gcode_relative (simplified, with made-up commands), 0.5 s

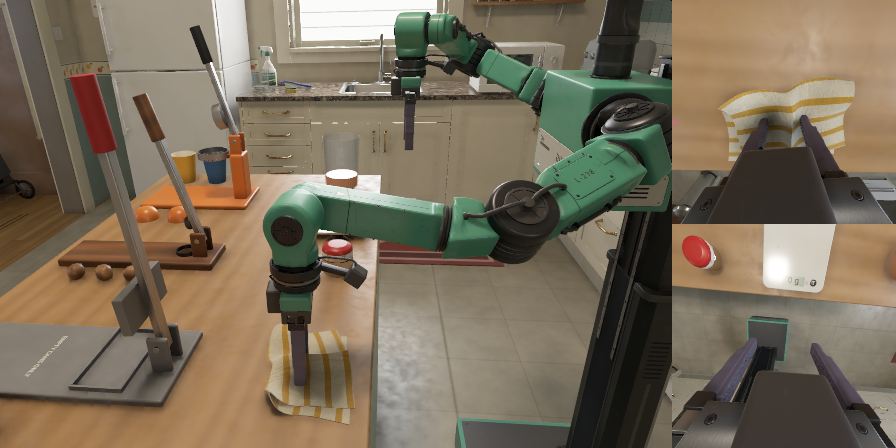R 398 -134 220, 0 0 -100, 0 -100 0, 80. L 564 382 14, 1 0 -100, 11 -99 0, 46. Camera 445 932 485, 10 -91 -41, -99 -10 -2

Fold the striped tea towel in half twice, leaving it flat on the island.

T1 G91 G1 X0.2 Y0.7 Z0.0
T2 G91 G1 X2.3 Y0.2 Z8.7 A-0.1 B-0.4 C0.1 S44.3
